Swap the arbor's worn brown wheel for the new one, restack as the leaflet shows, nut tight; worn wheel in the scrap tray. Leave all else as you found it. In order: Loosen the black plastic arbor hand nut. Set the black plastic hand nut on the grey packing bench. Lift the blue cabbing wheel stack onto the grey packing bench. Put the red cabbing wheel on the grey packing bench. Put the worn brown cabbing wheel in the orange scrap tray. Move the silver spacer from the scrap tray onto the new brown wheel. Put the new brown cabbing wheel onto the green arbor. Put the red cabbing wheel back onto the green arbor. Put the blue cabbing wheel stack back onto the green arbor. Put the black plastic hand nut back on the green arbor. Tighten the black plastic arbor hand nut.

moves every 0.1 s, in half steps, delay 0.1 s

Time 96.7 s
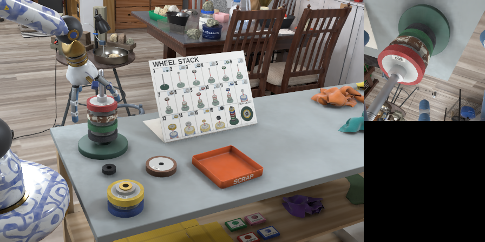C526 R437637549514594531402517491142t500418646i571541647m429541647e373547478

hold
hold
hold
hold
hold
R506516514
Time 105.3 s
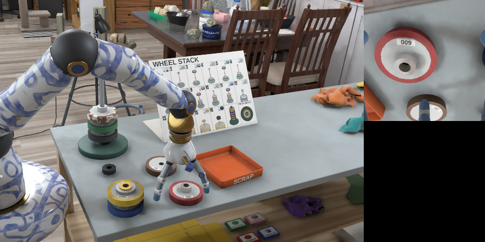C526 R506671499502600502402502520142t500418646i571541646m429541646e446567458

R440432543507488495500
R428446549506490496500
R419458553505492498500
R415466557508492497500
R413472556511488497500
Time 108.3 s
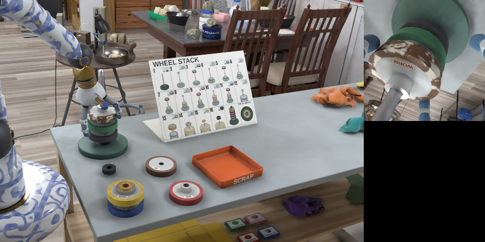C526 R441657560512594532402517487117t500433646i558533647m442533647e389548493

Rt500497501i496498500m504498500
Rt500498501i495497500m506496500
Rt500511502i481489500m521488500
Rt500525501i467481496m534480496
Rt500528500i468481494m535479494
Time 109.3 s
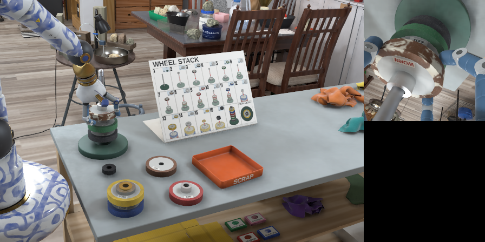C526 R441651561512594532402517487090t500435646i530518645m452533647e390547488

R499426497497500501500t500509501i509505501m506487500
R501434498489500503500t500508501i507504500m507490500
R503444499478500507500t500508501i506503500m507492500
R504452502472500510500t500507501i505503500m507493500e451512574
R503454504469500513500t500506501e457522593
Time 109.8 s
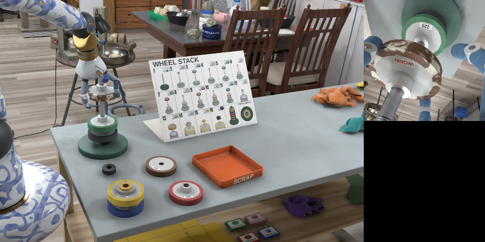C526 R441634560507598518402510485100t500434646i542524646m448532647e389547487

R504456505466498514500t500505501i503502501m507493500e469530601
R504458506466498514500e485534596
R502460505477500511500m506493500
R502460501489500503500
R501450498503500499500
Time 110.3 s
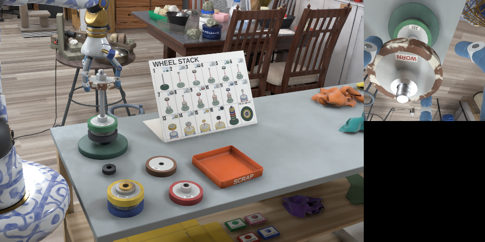C526 R441622560498600495401498484103t500434647i545526647m449533646e385553505

R499444497511500497500
R499442497i501500499
R501446498503500499500
R502466501t500505500
hold
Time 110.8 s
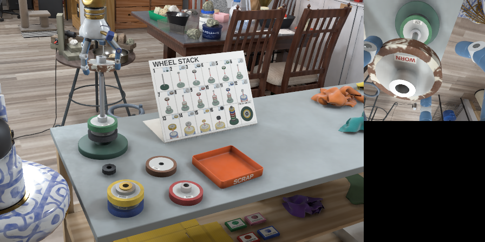C526 R441610560500600500401500484103t500434646i545526646m449533646e386551500

hold
hold
hold
R528492490502504501500
R558488478502508501500
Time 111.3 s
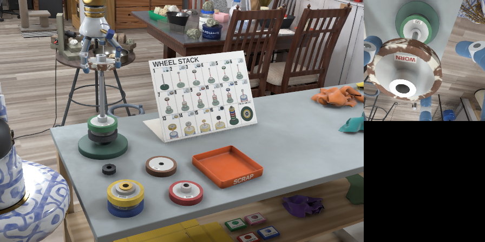C526 R443609559500600500401500485103t500434646i546526646m449533646e387551501

R585490469501510498500
R596496466501512498500
R600508466500516500500
R601522469500520500500
R597536473501520498500
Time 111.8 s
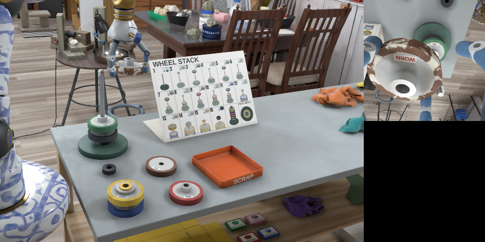C526 R471612550499600500400499500103t500434646i546526646m449532646e398556512

R592546478502520496500
R590554478501518498500
R588560478499516497500
R587562479500516496500
R586560481502518496500
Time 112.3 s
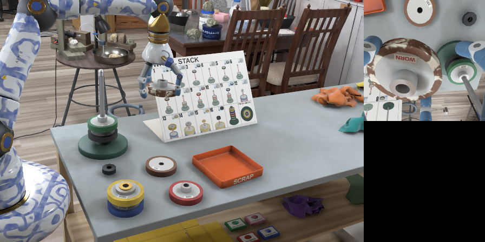C526 R495627544499600499401499516103t500434646i546526646m449532646e415567521

R586562481501518498500
R586564481501518498500
R584564480502520496500
R584562480502522496500
R583564482501524498500
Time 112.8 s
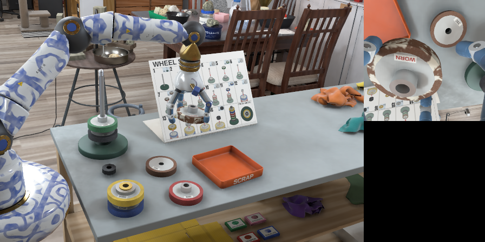C526 R516643539499600499405499532103t500434646i546526646m449532646e437582524

R582566484501526498500
R581568483502520496500
R576568483502514496500
R560562488
R540550491503504499500
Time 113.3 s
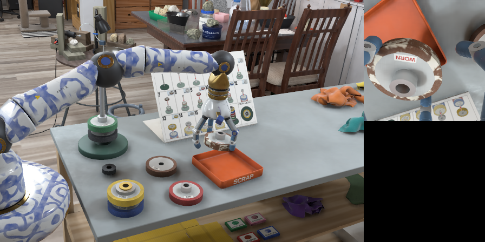C526 R537662534499600499412499547103t500434646i546526646m449532646e458603516

R519528498
R506508501502502496500
R500496504
hold
R500502500
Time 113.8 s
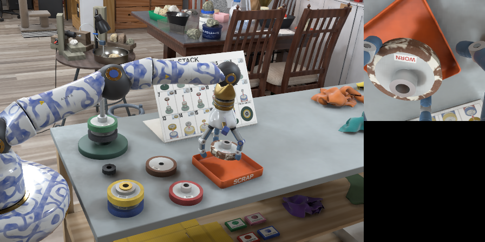C526 R539666534500600500412500548103t500434646i546526646m449532646e460606514

R496520500500498500500
R491540500
R493550501
R496550500
R498542499
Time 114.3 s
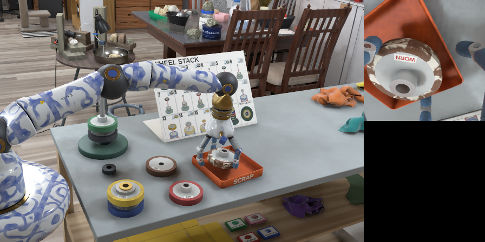C526 R538676534499600500412499547103t500434646i546526646m449532646e458608518

R497530501
R499524502
R500520500t500504500m504495500
R501510498501498498500t500501500m501498500
Rt500499500m499500500
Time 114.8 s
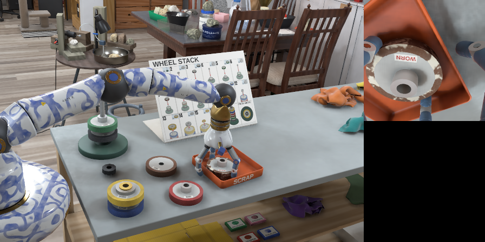C526 R538683534500600500412500547104t500434646i546526646m449533646e458610519

R500502500500500500500t500498500i501501500m499500500
Rt500498500i502501500m498501500
Rt500498500i503502500m498501500
Rt500496500i507504500m495502500
Rt500493500i514508500m491504500
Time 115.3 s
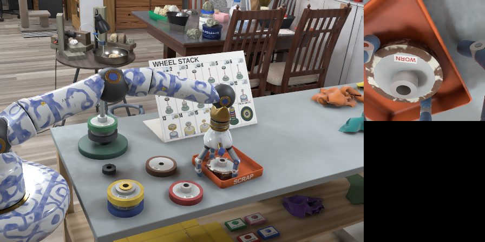C526 R538683534500600500412500547111t500430646i549528646m446534646e458611519

Ri514509500m491503500
Rt500498500i510506500
Rt500501501m497500500
Rt500502501
hold
R500496500t500500501i501501500m499500500
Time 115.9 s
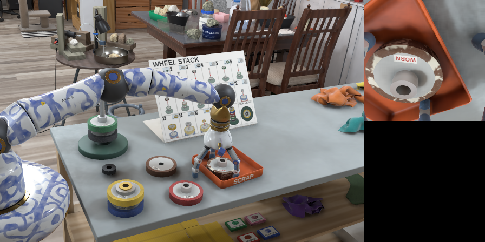C526 R538683534500600500412500547130t500426647i563536647m437537646e458611519

R500484500t500494500i506504500m494503500
R498472499
R498466499
R500468500t500505500i497498500m504497500
R505470503501500498500t500513500i491494500m510494500
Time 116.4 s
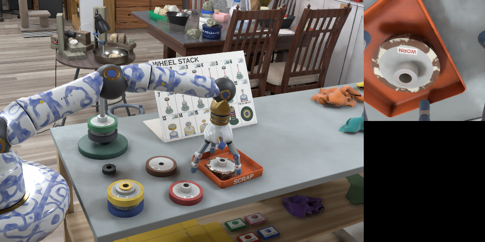C526 R538676534500600500412500547137t500424647i567539647m434538646e457608518

R509474505503500495500t500513500i490494500m511494500
R510484507506500492500t500509500i490494500m511494500
R512494508507500490500t500505500i490494500m511494500
R512498508505500489500t500504500i490494500m511494500
R512500508505502489500t500504500i490494500m511494500
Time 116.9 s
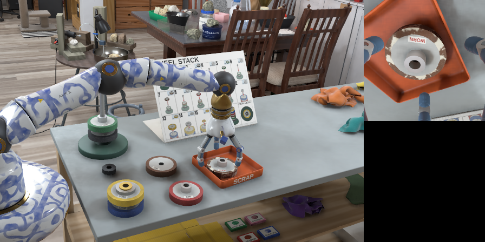C526 R541673536508600505412504547105t500437647i552530647m449529646e456604519

R512500508506502488500t500506500i490494500m511494500
R512500506505500489500t500508500i490494500m511494500
R509498505504500493500t500509500i490494500m510494500
Rt500509500i490494500m510494500
Rt500509500i489494500m509494500
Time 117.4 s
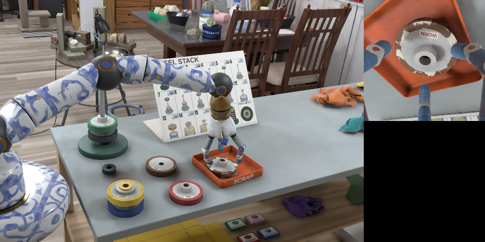C526 R543673537515599509413509548074t500448647i537521647m465521646e454602521

Rt500509500i494497500m504497500
Rt500512500i495498500m504498500
Rt500512500i497498500m502499500
Rt500503499i494497499m505497499
Rt500511497i483490495m516491495
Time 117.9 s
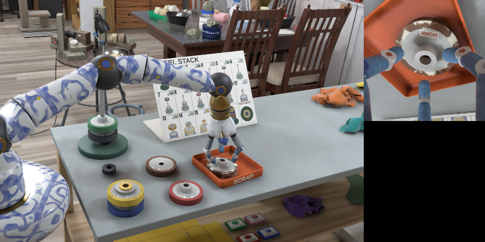C526 R543673537515598509413509548053t500463647i529517647m471517646e454602521

R500504500t500503500i498499500m501499500
R500510500t500510498i492495497m507496497
R500514500t500499501i508505502m492505502
R500514500i504502502m497502502
R498516499t500502501i500500502m501499502
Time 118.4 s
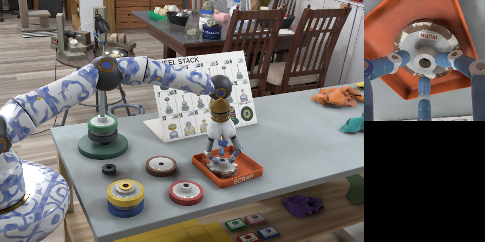C526 R544675537515598509412509548043t500469646i525514646m475515646e454603521

R498516499t500510501i492495501m508495501
R500510500t500511500i494496500
Rt500505500i496498500m504498500e505498496
hold
Rt500510496i487492494m512493494
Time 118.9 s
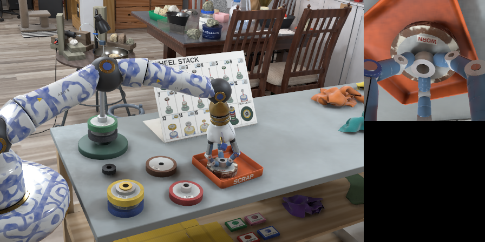C526 R543677537515599509412509548028t500477647i519511646m481511647e454603521

Rt500519491i478486487m523487486
Rt500522489i474485483m526485483
R500502500t500520490i476486485m524486485
Ri478486486m522486486
R500490500
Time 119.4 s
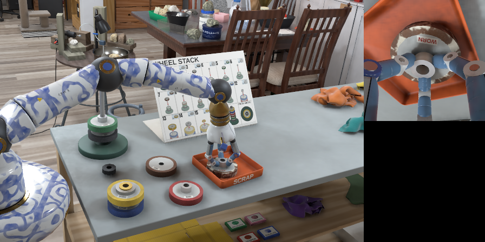C526 R543678537515599509412509548024t500479646i516510645m483510645e454604521

R500472500
R500452500t500519491
R500442500m521487487
R500448500
R500458500
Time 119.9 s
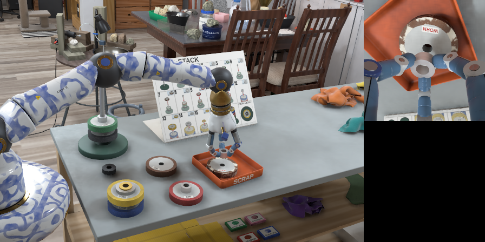C526 R543666537515598509413509548024t500479646i516510645m483510645e453599519

R500472500
hold
Ri479486487
hold
hold
R491486500
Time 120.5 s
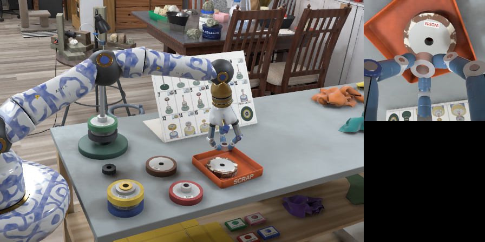C526 R543663537515598509413509548024t500479646i516510645m483510645e454598519

R476464499
R451454500
R422462498
R404480498
R398496497
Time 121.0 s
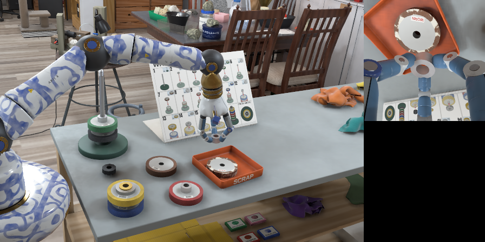C526 R528654537516598510413509548024t500479646i516510645m483510645e437583524

R399512496i480485487m520486487
R401526496
R407542497
R413554498
R431556499
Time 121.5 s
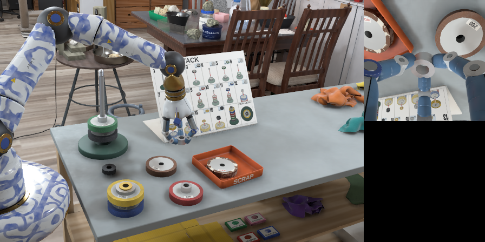C526 R504662537516598510413509548024t500479646i516510645m483510645e417572527

R456552498
R479536498
R492514498
hold
hold
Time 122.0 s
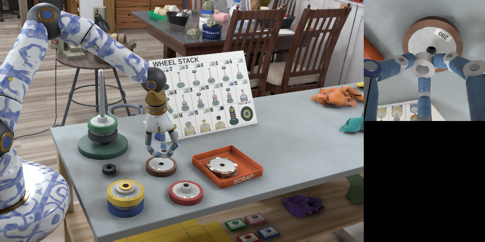C526 R496671536515598509412509548024t500479646i516510645m483510645e414572528

R500502500
R496516500
R491528500
R493528501
R496520500
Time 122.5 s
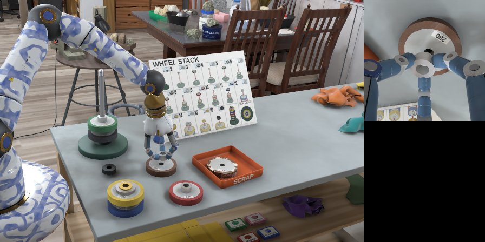C526 R495676536515598509412509547024t500479646i516510645m483510645e415573529

R498518499
R500516500t500515493i484488490m516489491
R500510500t500505498i494496497m506496497
R500504500500498500500t500499500i501500500m499500500
Rt500499500i501501500m499501500
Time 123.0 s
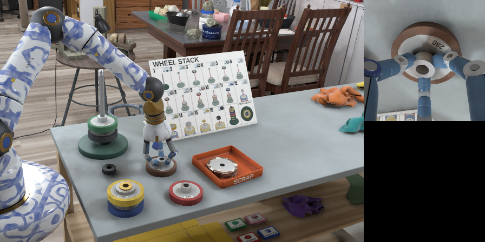C526 R494679536515598509412509547025t500477646i517510645m483510646e416574530

R500502500500500500500t500499500i502501501m499501500
R500502500500502500500t500498500i503501501m499501500
Rt500495500i507504501m495503500
Rt500488499i515508501m489506500
Rt500489500i519510502m489506501
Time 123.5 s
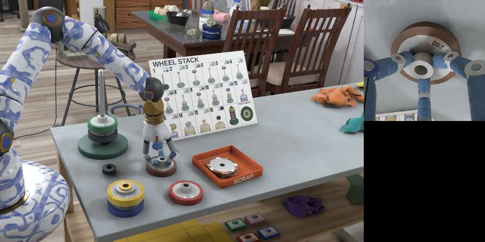C526 R495679537515599509412509547033t500472647i518511644m479512646e416574530

Rt500494500i520511502
Ri518510502
Rt500498500i518510502m497502500
R502504501t500493500i522513502m493504500
R504504502i522513502
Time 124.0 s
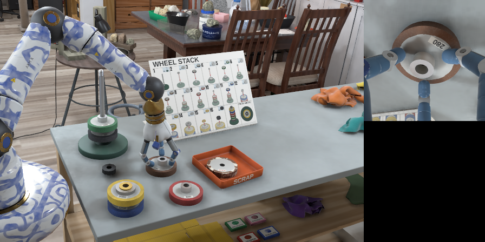C526 R495678537515599509412509547060t500462646i532518644m467519647e416574530

Ri521512502
Rt500503500i507504503m504498499
Rt500510500i494497503m510495500
Rt500512500i491495503m511494500
Rt500512500i491495502m510494500
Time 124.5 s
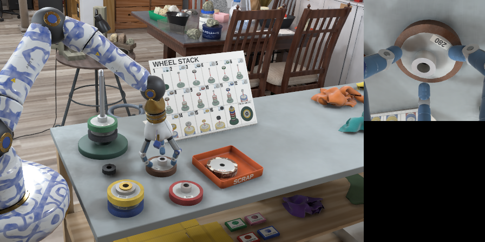C526 R495678537514599509412508547059t500464646i535520645m469518647e416575530

Rt500512500i491495501m511494500
Rt500511500i491495501m510494500
Rt500505500i491495501m505497500
Rt500504500i492495501m504498500
Rt500505498i498498499m507496497
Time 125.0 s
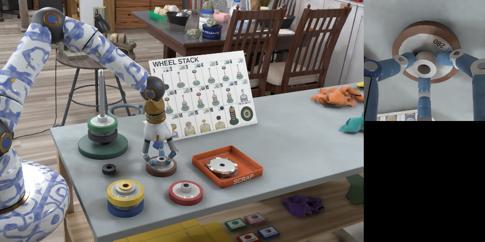C526 R495679537514599509412508547029t500478647i521513646m481511647e416575530

Rt500515493i489493494m519489489
Rt500523487i479487486m528483480
Rt500520489i480487488m525484483
Rt500520489i480487488m524483483
Rt500515493i486490493m518486489
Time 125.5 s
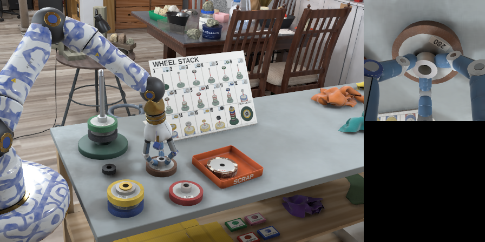C526 R495679537515599509412509547024t500481645i519512644m484511646e416575530

Rm518485488
R500498500
hold
R500498500
hold
Rm517485489
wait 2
R501502498
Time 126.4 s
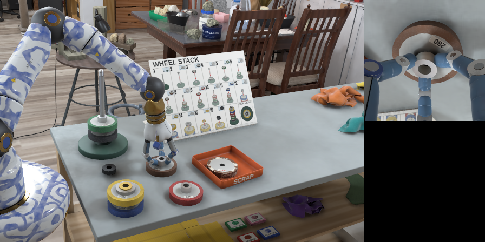C526 R495679537515598509412509547025t500480646i519512644m484510646e416575530

Rt500512495i489493495m513489492
R500502500t500504499i496498499m505496498
R500502500500498500500t500499500i501500500m499500500
Rt500499500i501501500m499501500
R500502500500500500500t500499499i502501500m499501499
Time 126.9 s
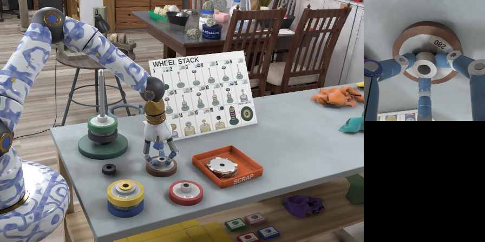C526 R495679537515598509412509547028t500478646i520512644m482511646e416575530

R500502500500502500500t500498499i503501500m499501499
Rt500493500i507504501m494503500
Rt500486500i515508502m487507500
Rt500489501i518510503m489506501
Ri519511503m492504501
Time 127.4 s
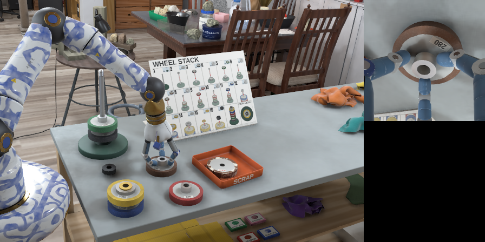C526 R495679537515598509412509547048t500466646i526515644m472517646e416575530

R498502499i519510503
R498502499t500493500i523513502m493503500
R496500498t500488500i529516501m489506500
R495500497t500484500i534519498m486508500
R493502496499500502500t500483500i537521495m484509500
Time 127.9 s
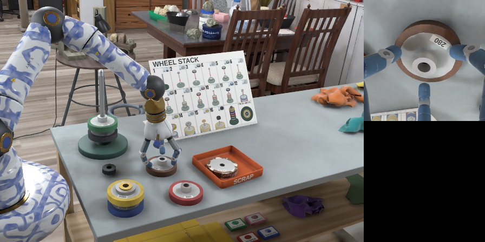C526 R495677537514599509412508547081t500454647i547527646m460523647e416574529

R489506495497500505500t500482500i530518494m484509500
R487500491495500509500t500482500i507504501m484509500
R483500489494500512500t500481500i499500504m484509500
R481502488492500512500t500482500i497499505m484509500
R481502488492500512500m488507499
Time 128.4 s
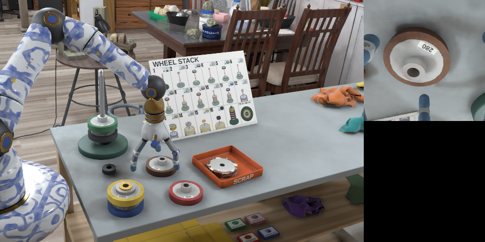C526 R490679534505600503412503547142t500421647i572542645m433539647e416575531

R480502490492500512500
R488512494495500509500i499499501
R495522497t500505500i497498501m503499500
R499524497t500511499i492495500m508496500
R501522498t500511499i490494500m511494500
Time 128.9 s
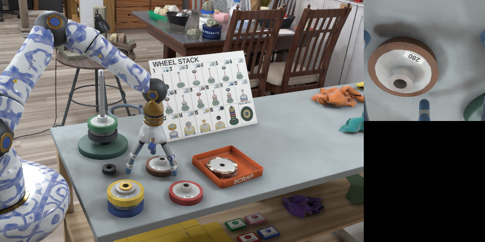C526 R488682532500600500412500547139t500424647i568539647m433539647e417578532

Rt500509500i491495500m510494500
R500504500t500507500i491495500m510494500
Rt500505500i491495500m504498500
Rt500505500i497498500m504498500
Rt500500501i496498500m499500500
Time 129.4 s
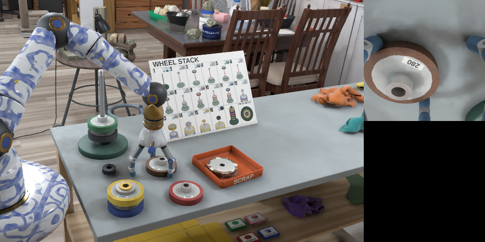C526 R488684532500600500412500547113t500435647i556532647m445532647e418579533

Rt500500501i494496501m506496501
Rt500513501i479488500m521487500
Rt500525500i465480496m536479496
Rt500530499i465480494m536477494
R502498501t500527498i480488495m531472491
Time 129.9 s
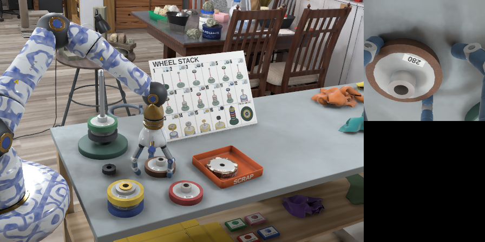C526 R488684532500600500412500547082t500437648i525514644m457536647e418579532

R500478500t500523498i498499499m515473496
R500456500t500517499i508505502m506475498
R500446500t500513500i513508503m503479499
R500450500t500510500m503482499
R500470500t500508501i510506501m505486500
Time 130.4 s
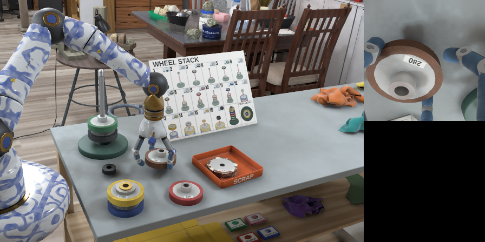C526 R488674532500600500412500547094t500437646i535521647m450533646e415574530

Rt500507501i507504500m505489500
Rt500506501i506503500m506491501
Rt500506500i505503500m505492500
R498494499500498500500t500505500i504502500m505493500
R488468505i503502500m505493500
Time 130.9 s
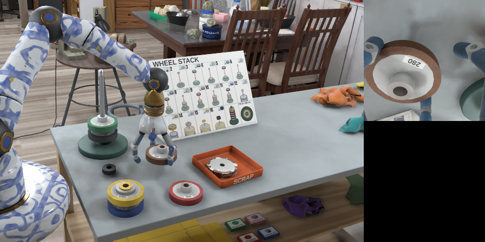C526 R488673532500600500412500547101t500436646i544525647m448533646e415574530

R478440511500498500500i503501500
R468418519500494500500t500505501i502501500
R459406524500490500500
R455402526500482500500
R454404524500476500500m504494501
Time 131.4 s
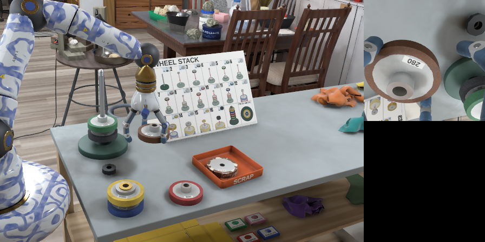C526 R477648538501600500407500537104t500435646i546527647m449533646e402563522

R454404524499474502500t500505500m504494500
R455404526499476502500i501501500
R452406527499478502500
R451406529500480500500
R450406528502480501500
